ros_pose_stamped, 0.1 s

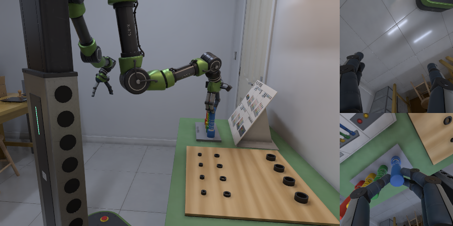R 491 -349 153, -2 1 -100, -99 -17 2, 17, tips 0 -18 145, 12 17 146, -12 15 146. L 442 593 98, 0 0 -100, -100 0 0, 126, tips 0 75 145, 12 -74 147, -12 -74 147. Base. Camera -451 -983 433, 69 68 -26, 70 -71 2
right_pose: {position: {x: 0.4907, y: -0.3490, z: 0.1526}, orientation: {x: 0.764, y: -0.645, z: -0.012, w: 0.002}}
right_gripper: {position: 0.0169}
right_thumb: {thumb_x: 0.0000, thumb_y: -0.0183, thumb_z: 0.1446}
right_index: {index_x: 0.0115, index_y: 0.0165, index_z: 0.1459}
right_middle: {middle_x: -0.0115, middle_y: 0.0150, middle_z: 0.1463}
left_pose: {position: {x: 0.4419, y: 0.5934, z: 0.0981}, orientation: {x: 0.707, y: -0.707, z: 0.000, w: 0.001}}
left_gripper: {position: 0.1261}
left_thumb: {thumb_x: 0.0000, thumb_y: 0.0752, thumb_z: 0.1454}
left_index: {index_x: 0.0115, index_y: -0.0741, index_z: 0.1465}
left_middle: {middle_x: -0.0115, middle_y: -0.0741, middle_z: 0.1465}
base: {forward: 0.0000, left: 0.0000, turn_left: 0.000}

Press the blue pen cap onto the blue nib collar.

right_pose: {position: {x: 0.4911, y: -0.3492, z: 0.1527}, orientation: {x: 0.764, y: -0.645, z: -0.012, w: 0.002}}
right_gripper: {position: 0.0014}
right_thumb: {thumb_x: 0.0000, thumb_y: -0.0042, thumb_z: 0.1397}
right_index: {index_x: 0.0115, index_y: 0.0040, index_z: 0.1416}
right_middle: {middle_x: -0.0115, middle_y: 0.0023, middle_z: 0.1415}
left_pose: {position: {x: 0.4423, y: 0.5935, z: 0.0978}, orientation: {x: 0.707, y: -0.707, z: 0.000, w: 0.001}}
base: {forward: -0.0001, left: 0.0001, turn_left: 0.000}
